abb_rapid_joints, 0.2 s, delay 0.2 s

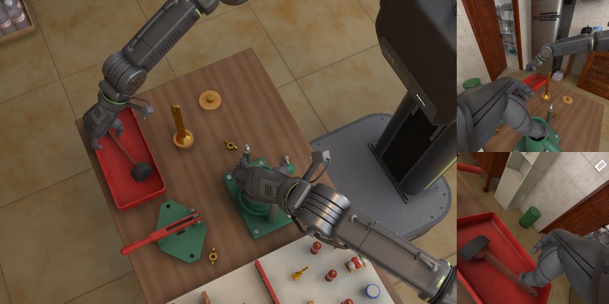R joints 90 25 -114 46 101 -37 9, 731 -223 80, 0 0 -100, 98 22 0, 27, tips 13 12 104, 12 66 105, 5 36 62, -9 34 56, -18 33 50. L joints 100 52 -97 114 107 -37 39, 473 41 239, -32 -56 -77, -87 49 0, 62, tips 12 -3 105, 18 -77 106, 3 -77 106, -10 -76 103, -24 -78 90. Torso joints 644. Base. Camera 664 347 1148, -14 -36 -92, -90 43 -3
T_ROB_R: MoveAbsJ [90.2,25.2,-113.6,45.8,101.1,-36.7,9.1], vmax, fine, tool0;
T_ROB_R: g_MoveTo 26.7;
T_ROB_R: Set_thumb [12.8,11.9,104.3];
T_ROB_R: Set_index [12.4,66.2,105.4];
T_ROB_R: Set_middle [5.4,36.2,61.9];
T_ROB_R: Set_ring [-8.7,34.1,55.6];
T_ROB_R: Set_little [-17.9,33.3,49.7];
T_ROB_L: MoveAbsJ [99.6,52.4,-97.3,113.7,107.4,-36.6,39.1], vmax, fine, tool0;
T_ROB_L: g_MoveTo 61.7;
T_ROB_L: Set_thumb [12.4,-2.7,105.0];
T_ROB_L: Set_index [18.0,-77.4,106.2];
T_ROB_L: Set_middle [3.3,-76.5,105.7];
T_ROB_L: Set_ring [-10.2,-76.1,102.8];
T_ROB_L: Set_little [-23.7,-78.2,90.3];
Set_torso [644.0];
Set_base [0.0,0.0,0.0];

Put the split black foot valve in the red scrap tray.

T_ROB_R: Set_thumb [12.9,12.0,104.3];
T_ROB_R: Set_index [12.7,66.6,104.8];
T_ROB_R: Set_middle [5.4,36.2,62.0];
T_ROB_R: Set_little [-17.9,33.3,49.2];
T_ROB_L: MoveAbsJ [96.7,53.3,-97.9,113.0,106.6,-35.0,36.7], vmax, fine, tool0;
T_ROB_L: g_MoveTo 80.6;
T_ROB_L: Set_thumb [12.5,7.6,103.9];
T_ROB_L: Set_index [18.0,-86.7,105.1];
T_ROB_L: Set_middle [3.4,-86.9,105.2];
T_ROB_L: Set_ring [-10.3,-88.5,101.9];
T_ROB_L: Set_little [-23.8,-86.4,86.5];
Set_base [-0.1,-0.1,0.0];
